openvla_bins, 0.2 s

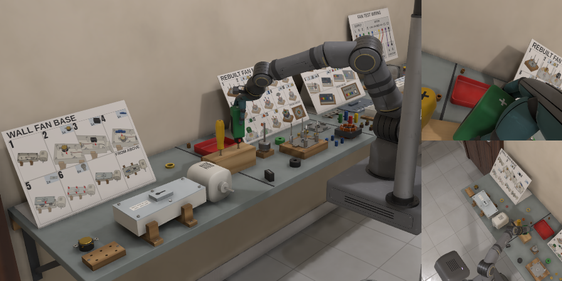R 95 -76 1624, -18 92 34, -23 -38 90, 53, tips 13 6 104, 18 72 105, 3 72 105. Base. Camera 703, -5 -93 -36

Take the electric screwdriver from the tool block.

127 128 127 129 136 108 139 128 132 128 128 124 128 128 124 128 128 128 128
